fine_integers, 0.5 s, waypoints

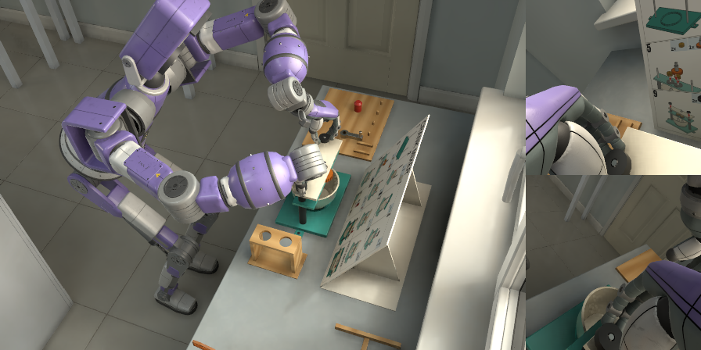R 571 -91 167, 0 -1 -100, -38 92 -1, 26, tips 15 24 124, 24 65 126, 7 65 126, -10 41 66. L 571 92 167, 0 0 -100, -61 -79 0, 25, tips 15 -24 124, 23 -64 126, 6 -64 125, -10 -40 66. Base. Camera 930 -969 1287, -31 59 -75, 92 38 -8
57115,-9093,16702,6149,-30793,153,2610,1542,2369,12421,2411,6450,12560,662,6507,12563,-971,4053,6620,57144,9227,16722,29711,-10134,18,2462,1519,-2427,12412,2322,-6371,12553,646,-6406,12514,-993,-4019,6601,0,0,0

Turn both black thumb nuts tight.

57077,-9183,16711,-10554,-29544,145,563,1792,5214,11494,2123,4978,12010,588,4905,11899,-970,4059,6097,56983,9168,16743,20357,-23912,52,534,1692,-5247,11489,2148,-4969,12048,578,-5194,11940,-992,-4025,6078,2,0,3
